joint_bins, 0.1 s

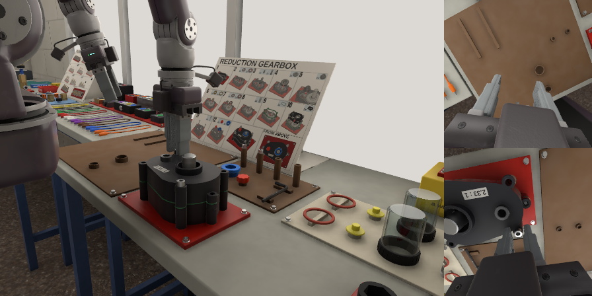R joints -15 13 34 110 -1 24 -166, 366 -111 978, 0 -1 -100, -3 100 -1, 21. L joints 9 -5 35 119 35 22 -77, 375 192 1047, 24 -17 -95, -59 -80 -1, 57. Torso joints 774. Base. Camera 13 -607 1168, 66 69 -30, 73 -69 3

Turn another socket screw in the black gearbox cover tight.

128 128 128 128 128 129 173 0 128 128 128 128 128 128 128 154 128 128 128 128
